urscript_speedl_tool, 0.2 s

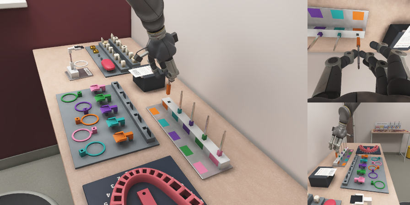R 77 444 850, 30 93 22, -46 -6 89, 0, tips 0 -14 176, 30 39 179, 0 10 177, -30 25 178. Base. Camera 1463, 2 56 83, 100 -4 0

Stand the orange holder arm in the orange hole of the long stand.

speedl(in_tool([0.006, -0.001, 0.098, 0.00, 0.00, 0.00]), a=5)
rq_move(255)
set_thumb([0.000, 0.000, 0.000])
set_index([0.000, 0.000, 0.000])
set_middle([0.000, 0.000, 0.000])
set_ring([0.000, 0.000, 0.000])
set_base([0.000, 0.000, 0.00])
